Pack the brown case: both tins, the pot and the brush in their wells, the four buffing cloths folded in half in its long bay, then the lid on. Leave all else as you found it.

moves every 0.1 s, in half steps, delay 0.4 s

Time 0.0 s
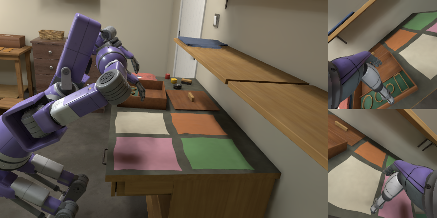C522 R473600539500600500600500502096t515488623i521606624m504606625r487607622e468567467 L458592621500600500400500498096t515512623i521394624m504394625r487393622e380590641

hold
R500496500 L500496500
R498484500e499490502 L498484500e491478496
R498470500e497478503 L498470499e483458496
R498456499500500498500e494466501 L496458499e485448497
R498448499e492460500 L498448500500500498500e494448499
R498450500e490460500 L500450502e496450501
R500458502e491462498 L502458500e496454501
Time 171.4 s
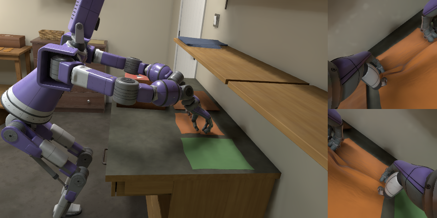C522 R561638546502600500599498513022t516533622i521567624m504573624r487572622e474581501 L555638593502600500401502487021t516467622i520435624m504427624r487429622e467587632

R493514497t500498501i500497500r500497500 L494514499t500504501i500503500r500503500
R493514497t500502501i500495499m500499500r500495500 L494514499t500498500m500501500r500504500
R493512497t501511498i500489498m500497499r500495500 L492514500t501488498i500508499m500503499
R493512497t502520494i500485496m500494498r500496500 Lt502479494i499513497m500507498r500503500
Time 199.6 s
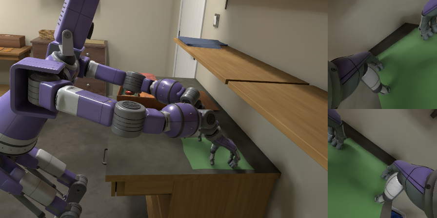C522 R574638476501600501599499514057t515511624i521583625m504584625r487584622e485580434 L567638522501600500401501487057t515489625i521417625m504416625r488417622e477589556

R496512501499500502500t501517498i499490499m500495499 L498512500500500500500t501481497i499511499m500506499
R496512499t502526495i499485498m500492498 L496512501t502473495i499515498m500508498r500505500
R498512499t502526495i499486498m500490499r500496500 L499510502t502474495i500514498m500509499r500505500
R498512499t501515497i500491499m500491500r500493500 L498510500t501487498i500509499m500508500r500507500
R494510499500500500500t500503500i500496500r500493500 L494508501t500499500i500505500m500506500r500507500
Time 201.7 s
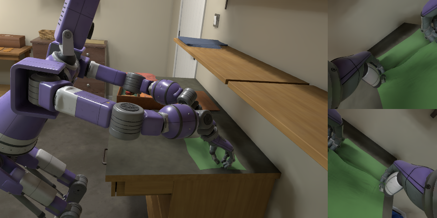C522 R571638475501600500599499514002t517546618i520561623m504566623r487568622e483580431 L564638522502600500401502487004t517454618i521438623m504433623r488431622e476591561

R493514497m500497500r500497500 L492514500t500493498i499510498
R491514498t501507497i500491497m500496499 Li499510497
Rt501509496i500490497m500495499 L494512501t501492497i500512497m500502500r500502500
R493514497i500489497 L492514502t501492497m500502500r500502500
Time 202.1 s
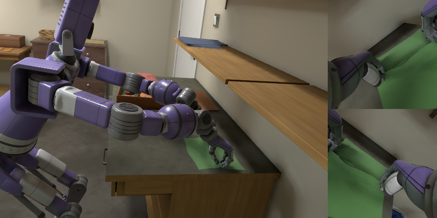C522 R570638475502600500599498514000t517546619i520561624m504563623r487563622e483580430 L563638522502600500401502487000t517452618i521438624m504437623r488435622e476591562

R493514497r500499500 Lt501491496i500513496m500502499
R491514498t501510496 L494514499m501502499r500502500
Ri499488497m500495499r500498500 L494512499t500491496i499514496m501502499
R493514497i499488496 L492512500
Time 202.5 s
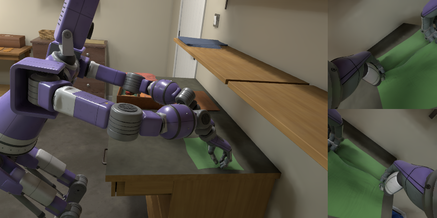C522 R569638475502600500599498514000t517547619i521561624m504562624r487560622e483580429 L563638521502600500401502487000t517451619i520438624m504440623r488439622e476592563

R491514498t501511495m500495498 Lm500502500
Rt501512495i499487496m500495498r500499500 L494514501r500501500
L494514501t501490495i500514495
R495514497 Li500515495m500503499
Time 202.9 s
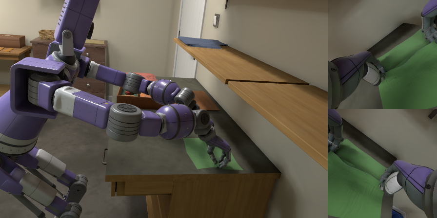C522 R568638475502600500599498514000t517547620i521561624m504561624r487559622e482580428 L562638521502600500401502487000t517451619i521438625m504442623r488442622e476592564

Rt501513494i500486495m501494498r500499500
hold
L498512499r500501500
hold
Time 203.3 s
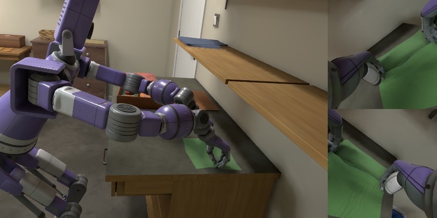C522 R568638475502600501599498514000t517547620i520561625m504560624r487558622e482580428 L561638521502600500401502487000t517451619i521438625m504442623r488442622e475593564

Rr500499500
Lt500489495
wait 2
R496506499 L498504499
R496496499 L498494499501500504500
R496480499 L496478499
R494462499 L494462499
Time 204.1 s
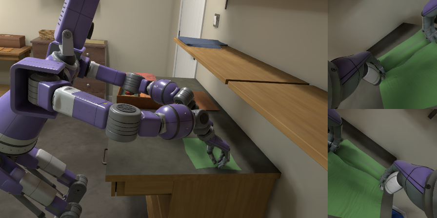C522 R567638475502600501599498514000t517547620i521561625m504560625r487556622e482580427 L561638521502600500401502487000t518451619i522438625m504443623r488444622e475592564

R487450499 L490450500
R484446500500500498500 L486448501500500498500
R480446501499500496500 L480446503501500496500
R474446502501500496500 L474448502501500496500
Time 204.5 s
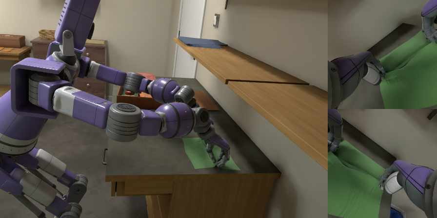C522 R567635475501600500599499514000t517546620i521561625m504560625r487556622e482579427 L560635521501600500401501487000t518451620i522439625m504444623r488444622e476591565

R470448505501500496500e489474478 L472450504501500496500
R471452509501502496500e487474480 L471452509501500496500e497482531
R469454516501502496500e491478486 L471452515501500496500e494482536
R468454522501502494500e491480490 L470454519501502496500e493484539
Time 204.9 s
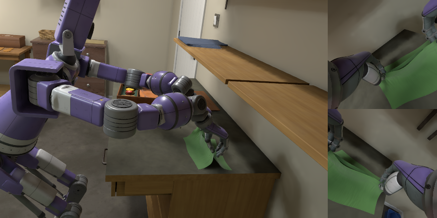C522 R563624475503600500599497514000t517546620i521561625m504560625r487556622e480575423 L557623521503600501401503487000t518451620i522439625m504444623r488444622e476588568

R467458526501502494500 L471458523501502496500
R468460528501502496500 L472458529501502494500
R470462532501502496500 L475460533501502494500
R472462537501502496500 L476462536501504496500
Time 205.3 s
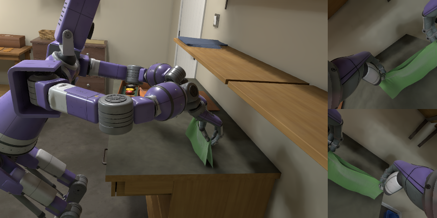C522 R556613477507600501599493512000t517546620i521561625m504560625r487556622e477570419 L551613524507600501401507487000t518451620i522439625m504444623r488444622e475585575

R474466539499502496500 L478466538499504496500r500501500
R475468541499502494500 L481468541499504496500
R477470544501504494500 L482470545501502496500
R478472546501504496500e515480527 L482470547501502496500
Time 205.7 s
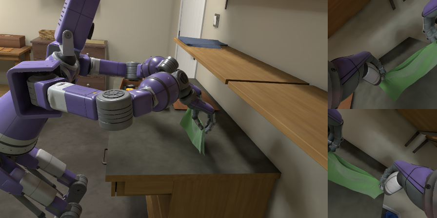C522 R550605483511599501599489511000t517547620i521561625m504560625r487556622e477566418 L545605529512599502401512488000t518451620i522439625m504444623r488444622e473583584

R481474550501504496500e514478532 L485474549501504496500
R481476552 L487478550501504496500
R484484545500502498500 L490484545e474494539
R490486535499502496500 L494486536500502498500e480488529
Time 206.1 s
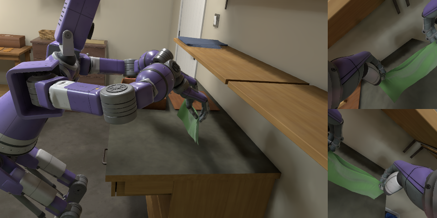C522 R545597493516599501598484508000t517547620i521561625m504560625r487556622e479563422 L541597539516599502402516491000t518451620i522439625m504444623r488445622e469581593

R494492526 L496490526500502498500e485494522
R496496517 L498496517
R497498507502502500500
hold
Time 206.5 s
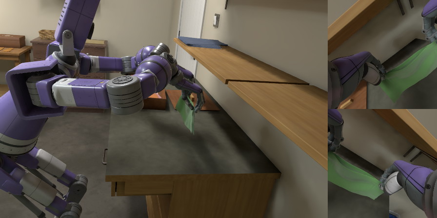C522 R541593503518598500598482506000t517547620i521561625m504560625r487556622e482559429 L538592550518598501402518493000t518451620i522439625m504444623r488445622e464580602

R500500500500500500500 L500500498
hold
hold
hold
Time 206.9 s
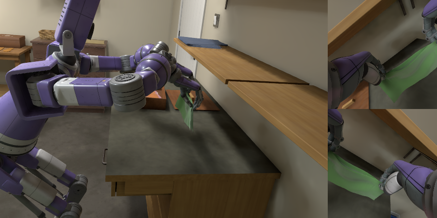C522 R540592506519598501598481505000t517547620i521561625m504560625r487556622e483558432 L538591553519598501402519494000t518451620i522439625m504444623r488445622e461579605

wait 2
B500501500
B500505500
B500509500
B499514500
B499518500
